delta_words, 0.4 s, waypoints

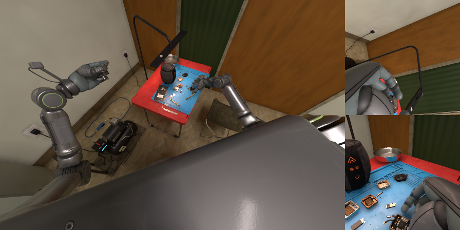R 156 634 623, -54 84 1, 1 0 100, 34, tips 18 20 148, 18 92 149, 7 52 88, -12 48 79, -25 47 71. L -271 305 448, 90 -12 43, 36 -37 -86, 12, tips 21 -35 128, 21 -77 129, 8 -52 88, -12 -48 79, -26 -46 71. Camera 654, 0 85 52, 100 0 0

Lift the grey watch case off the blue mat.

R right 0 tipaway 0 close 8t500505500i500494500m500500500r500500500l501499500 L left 1t500501500i500500500m500500500r500500500l500500500
